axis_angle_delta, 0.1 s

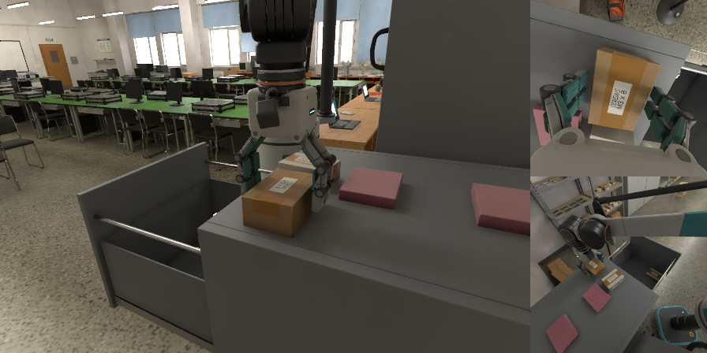R 814 -304 363, -1 1 -100, -70 -71 0, 104. Camera 1213 -449 569, -89 26 -38, 29 96 -3

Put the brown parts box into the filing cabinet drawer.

position: 0.0 0.0 -0.2
